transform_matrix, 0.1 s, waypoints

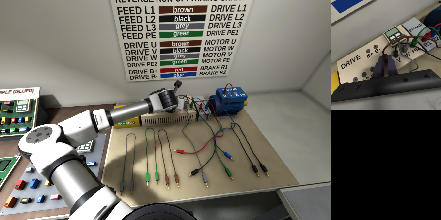R 807 -105 116, 68 -23 -70, -33 -94 -1, 11. Base. Head -6 43. Camera 252 -8 609, 72 -7 -69, -10 -100 0
matrix: 0.660 -0.328 0.676 0.807 -0.236 -0.945 -0.228 -0.105 0.713 -0.009 -0.701 0.116; gripper: 0.011
base: 0.000 0.000 0.000
head: -0.099 0.759

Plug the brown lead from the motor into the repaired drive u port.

matrix: 0.660 -0.328 0.676 0.807 -0.235 -0.945 -0.228 -0.105 0.713 -0.008 -0.701 0.110; gripper: 0.000
base: -0.001 0.000 0.000
head: -0.107 0.757
